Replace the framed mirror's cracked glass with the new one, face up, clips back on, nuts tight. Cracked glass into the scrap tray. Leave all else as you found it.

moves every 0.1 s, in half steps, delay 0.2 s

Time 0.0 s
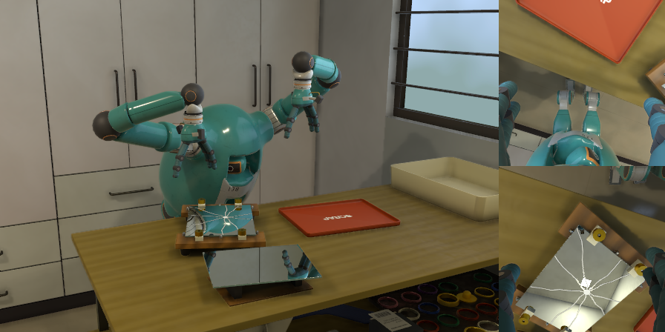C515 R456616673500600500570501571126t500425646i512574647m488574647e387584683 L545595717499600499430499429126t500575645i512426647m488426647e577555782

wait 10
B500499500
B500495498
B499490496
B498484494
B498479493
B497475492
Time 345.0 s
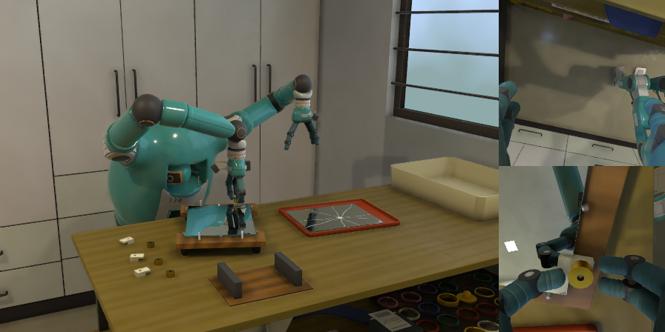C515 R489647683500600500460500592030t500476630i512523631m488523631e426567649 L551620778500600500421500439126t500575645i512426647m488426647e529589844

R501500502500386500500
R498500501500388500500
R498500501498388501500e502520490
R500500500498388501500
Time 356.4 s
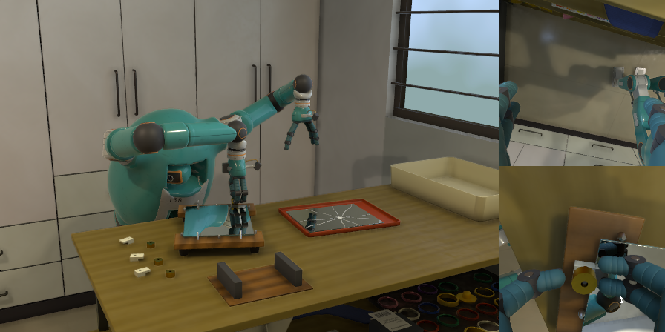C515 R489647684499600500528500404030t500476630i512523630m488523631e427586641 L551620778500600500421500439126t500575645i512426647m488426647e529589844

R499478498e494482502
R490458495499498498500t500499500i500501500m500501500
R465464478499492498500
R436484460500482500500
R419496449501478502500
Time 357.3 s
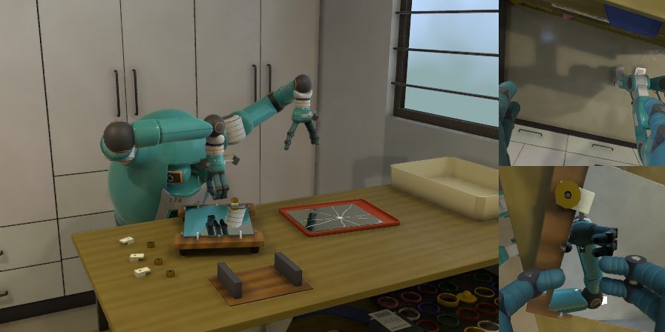C515 R469640671500600500545500410031t500476630i512523631m488524631e408583634 L551620778500600500421500439126t500575645i512426647m488426647e529589844

R412500444501476502500
R411500445498476501500
R411500445498476501500
R412500444498476501500e393500526
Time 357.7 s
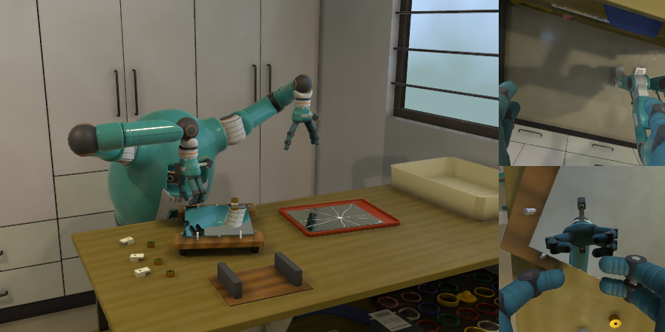C515 R451640659501600500560500420031t500476630i512523631m488524631e384585632 L551620778500600500421500439126t500575645i512426647m488426647e529589844

R412500444500476500500e394498536
R413500445501476502500e403498541
R411500445500476503500
R409500444498476501500
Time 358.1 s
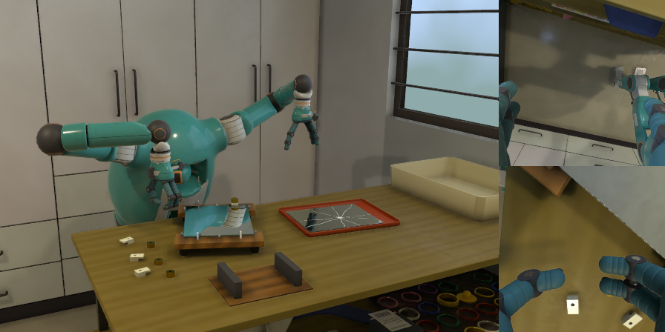C515 R432641647501600500573500432031t500476630i512523631m488524631e360586637 L551620778500600500421500439126t500575645i512426647m488426647e529589844

R415506447498476501500
R439530460498476501500
R465554478498476501500
R485562492500478500500
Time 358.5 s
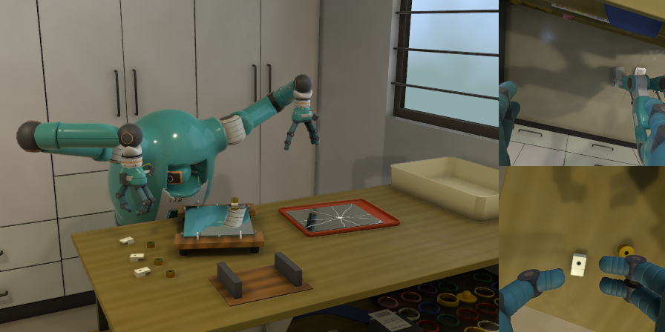C515 R414642636500600500584500446031t500476630i512523631m488524631e341586648 L551620778500600500421500439126t500575645i512426647m488426647e529589844

R496554498500482500500
R500532500
hold
hold
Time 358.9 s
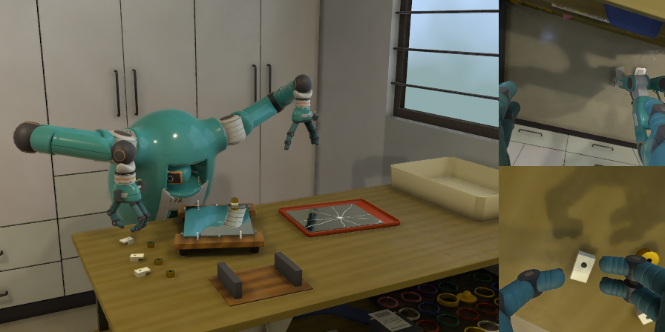C515 R411653634500600501591500458031t500476630i512523631m488524631e338587650 L551620778500600500421500439126t500575645i512426647m488426647e529589844

hold
hold
hold
R502500499
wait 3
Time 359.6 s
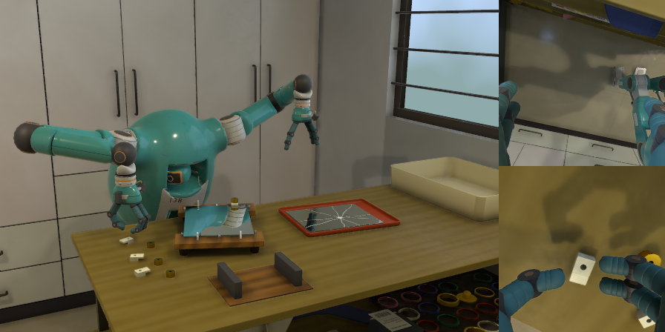C515 R411654634500600500591500458031t500476630i512523631m488524631e338587650 L551620778500600500421500439126t500575645i512426647m488426647e529589844

R499514498500504500500
R499530498500508500500
R499534498500508500500
R500530497498506501500
R500524500
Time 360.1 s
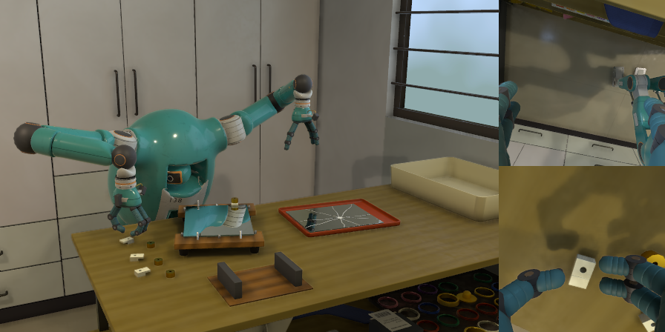C515 R411657634500600500590500456031t500476630i512523631m488524631e338587650 L551620778500600500421500439126t500575645i512426647m488426647e529589844

R500520500
hold
R500504500
Rt500504500i500496500m500496500
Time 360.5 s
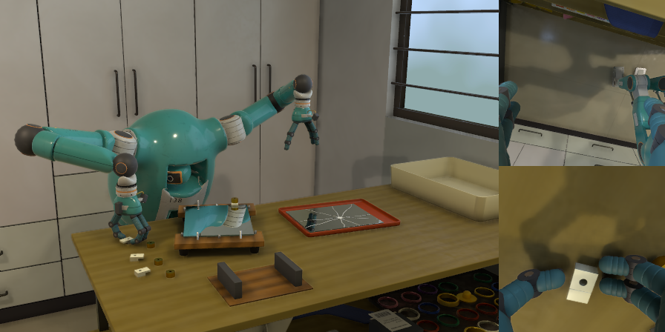C515 R411662634500600500588500453031t500476630i512523631m488524631e339588648 L551620778500600500421500439126t500575645i512426647m488426647e529589844

Rt500505500m500495500
Ri500495500
Rt500503500i500496500m500495500
Ri500496500m500495500
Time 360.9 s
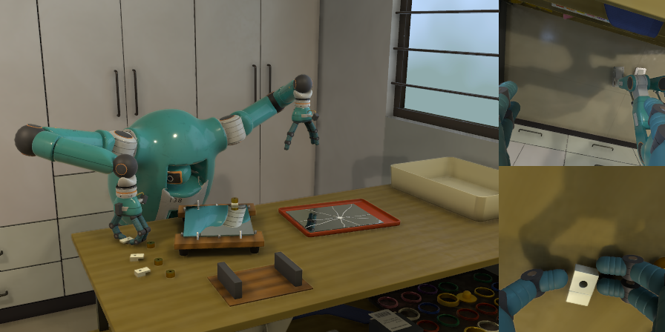C515 R411663634500600500588500453024t500479629i512520630m488520630e339588648 L551620778500600500421500439126t500575645i512426647m488426647e529589844

Rt500502500i500496500
Rt500503500
Rt500501499m500498499
Rt500507496i500494497m500493497
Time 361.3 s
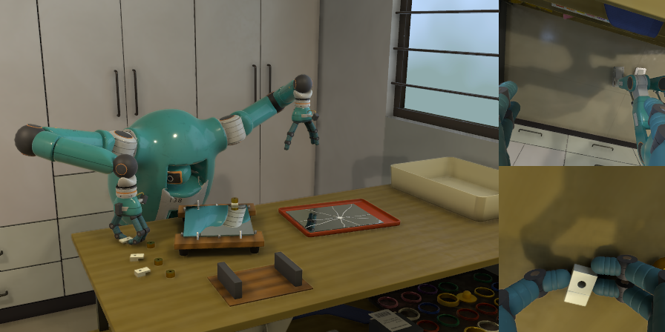C515 R411663634500600500588500453018t500481629i512516630m488516630e339588648 L551620778500600500421500439126t500575645i512426647m488426647e529589844

Rt500513492i500490494m500488494
Rt500511493i500492495m500489494
Rt500512494i500495499m500487495
Rt500510495i500499502m500489496
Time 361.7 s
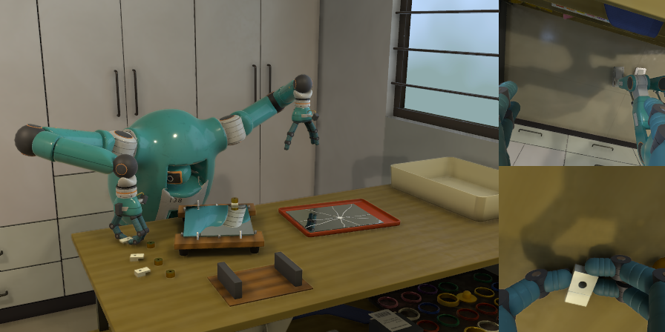C515 R411663634500600500588500453013t500483629i512510627m488517630e339588648 L551620778500600500421500439126t500575645i512426647m488426647e529589844

Rt500509496i500501502m500490496
Rt500507497i500502502m500491497
R500498500t500504498i500504502m500493498
R500478500t500503498i500504502m500494498
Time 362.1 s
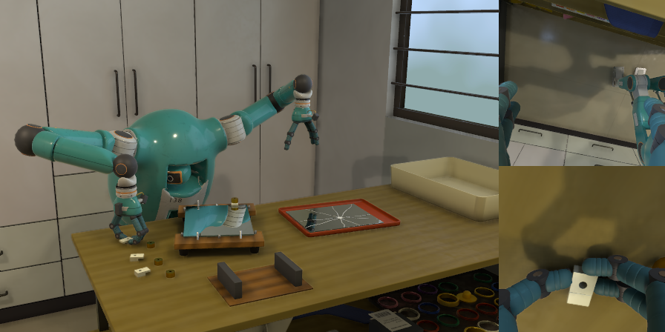C515 R411662634500600500588500453012t500483629i512509628m488517631e339588648 L551620778500600500421500439126t500575645i512426647m488426647e529589844

R500452500502496499500t500501499i500504502
R501428502502490499500m500495498
R505412503500484500500t500501500i500501500
R522420516500478500500
